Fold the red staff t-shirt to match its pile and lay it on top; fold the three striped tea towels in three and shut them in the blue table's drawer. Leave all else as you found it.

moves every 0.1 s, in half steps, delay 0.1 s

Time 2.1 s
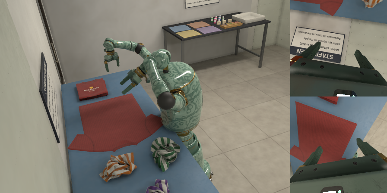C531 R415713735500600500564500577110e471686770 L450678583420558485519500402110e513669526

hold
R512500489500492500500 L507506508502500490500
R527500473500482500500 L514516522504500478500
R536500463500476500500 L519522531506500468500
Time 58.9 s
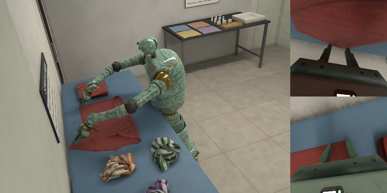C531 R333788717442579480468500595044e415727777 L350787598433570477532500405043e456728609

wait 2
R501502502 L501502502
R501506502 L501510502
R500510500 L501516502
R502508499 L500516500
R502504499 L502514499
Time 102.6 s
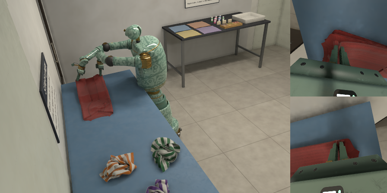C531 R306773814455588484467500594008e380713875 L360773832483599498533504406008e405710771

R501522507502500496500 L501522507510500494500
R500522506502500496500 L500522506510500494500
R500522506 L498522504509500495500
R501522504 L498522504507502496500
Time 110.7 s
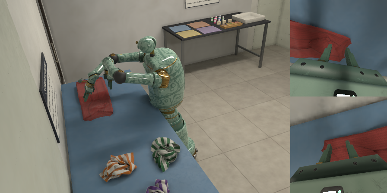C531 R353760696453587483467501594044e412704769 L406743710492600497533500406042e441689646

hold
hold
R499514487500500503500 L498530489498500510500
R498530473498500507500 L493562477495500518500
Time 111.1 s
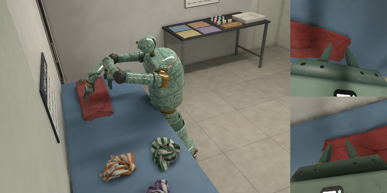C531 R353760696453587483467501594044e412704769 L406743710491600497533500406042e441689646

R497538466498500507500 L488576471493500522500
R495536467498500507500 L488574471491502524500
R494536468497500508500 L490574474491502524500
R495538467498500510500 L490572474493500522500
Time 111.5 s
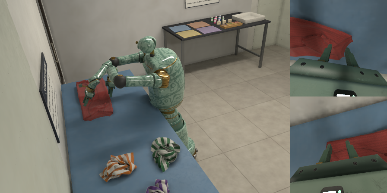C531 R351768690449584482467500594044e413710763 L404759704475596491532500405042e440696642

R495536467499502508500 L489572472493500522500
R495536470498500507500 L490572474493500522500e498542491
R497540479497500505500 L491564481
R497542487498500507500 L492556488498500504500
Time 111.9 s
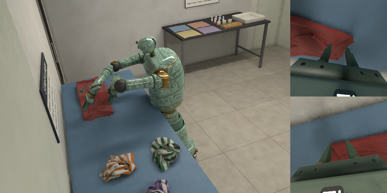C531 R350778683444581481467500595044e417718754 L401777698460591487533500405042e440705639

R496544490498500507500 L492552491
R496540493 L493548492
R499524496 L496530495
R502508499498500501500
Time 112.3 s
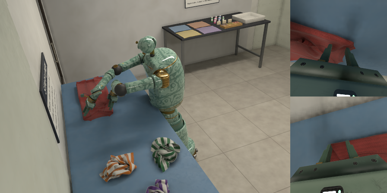C531 R349786681442579480468500595044e419723751 L399786696460591486533500406042e440711639

R503500500 L501498502
hold
hold
hold
R500502500 L501502502
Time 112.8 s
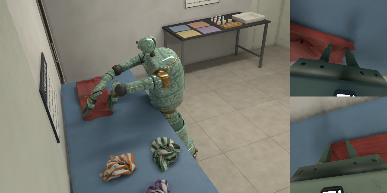C531 R349786681442579480468500595044e419724751 L399786696460591486533500405042e440711639

R500508500 L501512502
R503512500 L502520499
R503510500 L502520499
L501516502
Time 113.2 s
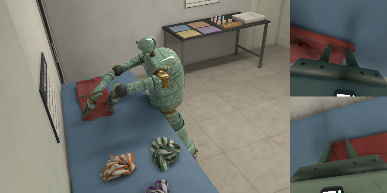C531 R349788681442579480468500595044e419725750 L399790696460591486533500406042e439714640

R500500500 L501510502
L500506500
R500502500 L502506499500500500503
L502506499500500500503
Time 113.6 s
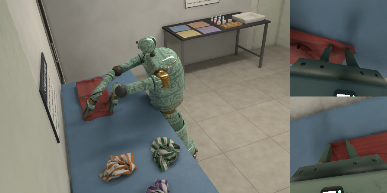C531 R349789681442579480468500595044e420725750 L399791697460591486533500406042e439714640

R500502500 L502504499
hold
R500502500
hold
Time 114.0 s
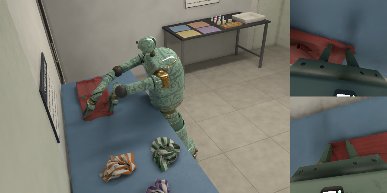C531 R349789681442579480468500595044e420726750 L399791697460590486533500406044e439714640

R503502500
R501502502500500500490 L501506502500500500490
R498502504 L500504506
R498500507500500500490 L500504506499500498490
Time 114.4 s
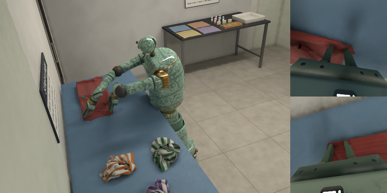C531 R349790681442579480468500595034e420726750 L399791697459590487533501406035e439715640

R498500507500500500490 L498504507
R497502508500500500490 L500504506499500498490
R498502507500500500490 L498504507500502500490
R498502507500500500494 L500504506500500500492
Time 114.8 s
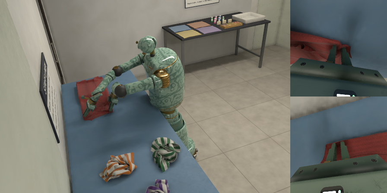C531 R349790683442579480468500595014e419726751 L399791698460590486533500405016e439715641

R498500507 L500504506
R498502507500500500495 L498504507500500497495
R498502507 L499504508502502499495
R500502506 L500504506500500500500
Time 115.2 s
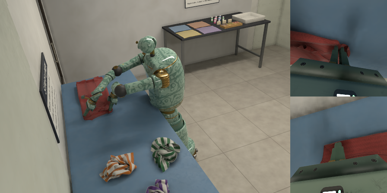C531 R348791684442579480467500595000e419726752 L398791700460591486533500405006e439715643

R500502503
hold
hold
hold
R502494496500500500522
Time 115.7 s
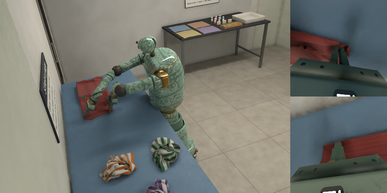C531 R348791684442579480467500595000e418727753 L398791700460590486533500406006e438715643

R503490492500500500540
R504490489500500500540
R503490492500500500517
R502492496
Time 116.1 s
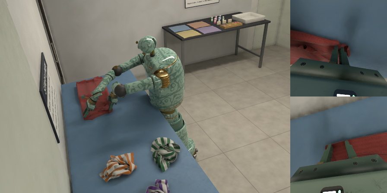C531 R349790683442579480467500595044e419726752 L398791700460590486533500406006e438715643

hold
hold
hold
hold
R500500500
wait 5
R502506499
R500510497
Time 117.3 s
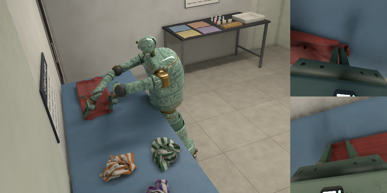C531 R349789682442579480467500595044e419726751 L398791700460590486533500406006e438715643

R502508496
R502506496
hold
hold
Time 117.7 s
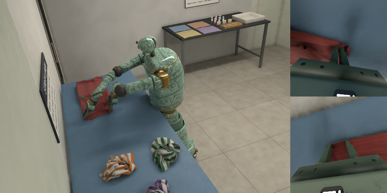C531 R349791682442579480467500595044e420727750 L398791700460590486533500406006e438715643

R500500500
R500502500
R500504500
hold
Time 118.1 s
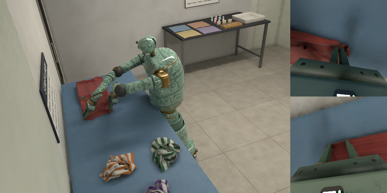C531 R349791681442579480467500595044e420727749 L398791700460590486533500406006e438715643

hold
R500502500
hold
hold
hold
R500502500
R500504500
hold
hold
hold
R500504500
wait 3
R500504500500500500490
R500504503
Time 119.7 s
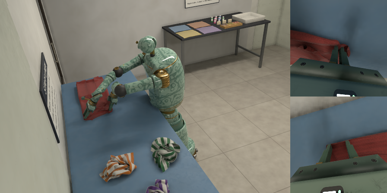C531 R349792682442579480468500595044e420728749 L398791700459590486533500406006e438715643

R498504504500500500490
R498504507502500499490
R498504507502500499490
R498506507500500500490
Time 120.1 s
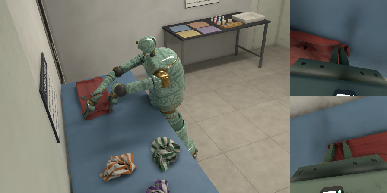C531 R349792682442579480467500595017e420727750 L398791700459590486533500406006e438715643

R498504507500500500492
R498504507
R498506507
R497504508
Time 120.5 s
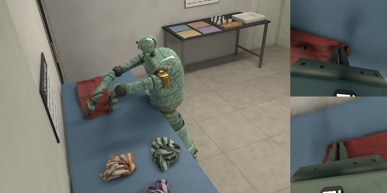C531 R348792683441578480467500595008e419727751 L398791700459590486533500406006e438715643

R497504508
R497506505500500500495
hold
R500504503
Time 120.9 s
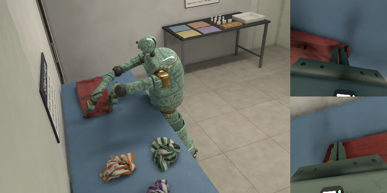C531 R348792684441578480467500594003e419727752 L398791700459590486533500406006e438715643

hold
hold
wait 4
R499488508 L501488507503502500500
R496470514 L499472514
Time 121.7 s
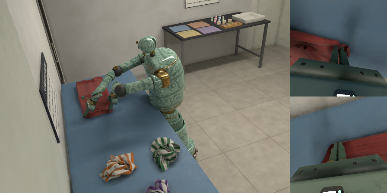C531 R348792684441578480467500594003e419727752 L398791700459590486533500406006e438715643

R495458518500502500490 L496460517503500503500
R496454517 L496458517504500505500
R496458517 L497460518505500503500
R496462517 L497464518505500503500
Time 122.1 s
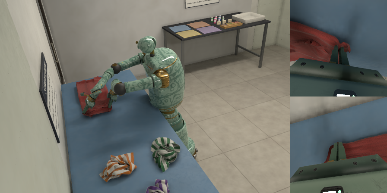C531 R347783688441578480468500595002e415720759 L397783704458590489532504405006e438710644

R493464519498500501500 L496464520504500505500
R494464521 L496464520504500505500
R495464518500500503500 L494464521505500506500
R496466517 L495466518505500506500
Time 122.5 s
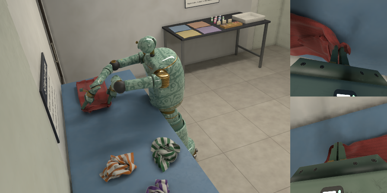C531 R346776691440578480468500595002e413716763 L396776707455589492532507406006e438707645

R496478511 L498478510
hold
hold
L500500500
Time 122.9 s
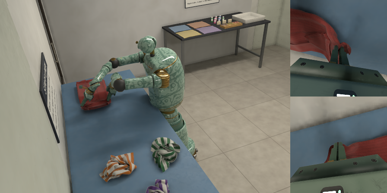C531 R345772694440577480468500595002e412713766 L396772710453588494532510406006e438705645

hold
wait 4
R501496502 L500496503
R496480514498500504500 L496480514503498503500
R492462528497500505500 L494462527507498508500
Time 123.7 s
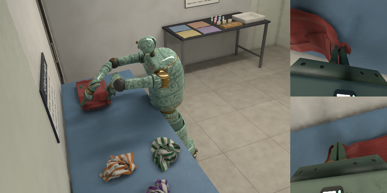C531 R345772694440577480468500595002e412713766 L395771710453588494532510406006e438705646

R491454535497500505500 L493454535508498509500
R491452535498500507500 L492454536508500509500e498490515
R489454533498500507500 L491452535509500508500
R489452533497500508500 L492454533508500506500
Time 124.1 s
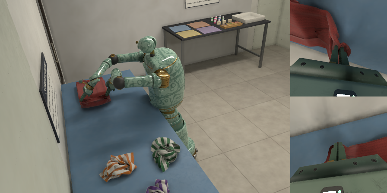C531 R343762701436573478468500595002e411708774 L393762717448585498532517407006e437702649

R491452535497500508500 L492454533507498508500
R491452535498498507500 L491454535508498509500
R489456536498498507500 L490454538508498509500
R486458539498500507500 L489458542508500509500
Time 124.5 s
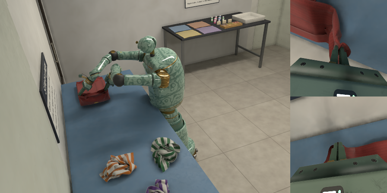C531 R340752708432570476467500594002e411702783 L391752724443582502532524408006e437698652

R486458542498502507500 L487458543508500509500
R486458542497500505500 L489458542508498509500
R487460540497500505500 L489458542508498506500
R486458542498500507500e506494540 L489460542507500508500
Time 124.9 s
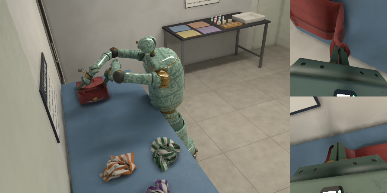C531 R337744717429566475467500595002e412698791 L389744733439579506531531410006e437695659

R486460542498500507500 L489458545508500509500
R487460543498500507500 L489460545508498509500
R486464544497500508500 L487464546508498506500
R484470549498500507500 L485470550505500506500e501500544
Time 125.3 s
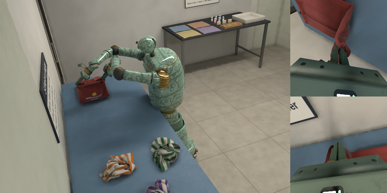C531 R334735726426562474467500594002e413697799 L386736742435575509531537412006e437692666

R482474553498500507500 L485474553505500506500e501506550
R482474553497500505500 L485474553505498506500e505500549
R482474553497500505500 L485474553505498506500e512482553
R484474549500500506500 L487474549505500506500
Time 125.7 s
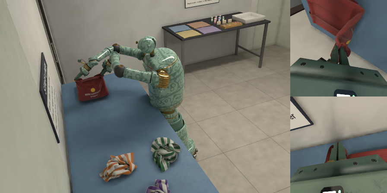C531 R330730737423558473467501594002e416696808 L382730753432572511530542414006e438692676

R491482532 L494482532
R496494511500502503500
hold
R503500497500500500500
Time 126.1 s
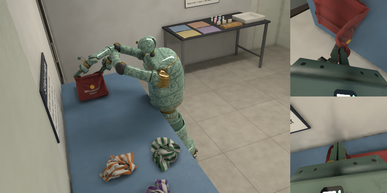C531 R328727742421556473468500595002e417696812 L381727759431571513529544415006e440690683

hold
hold
R500498500
hold
